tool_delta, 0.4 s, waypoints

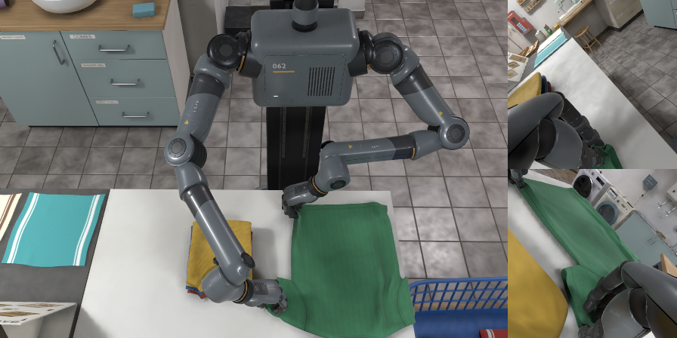R 1 1266 507, 7 100 -6, 97 -6 22, 16, tips 17 30 124, 25 64 125, 6 61 125, -14 62 121. L 88 1267 809, 1 100 -1, 100 -1 -2, 0, tips 17 -39 124, 24 -53 126, 6 -51 126, -13 -48 121. Base. Camera 1284, -2 80 60, 100 3 0

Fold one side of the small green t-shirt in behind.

R500506502500500500486t500508500i500493500m500492500r500492500 L500500502500500500500t506460478i498525488m500515492r500500500 B500500500
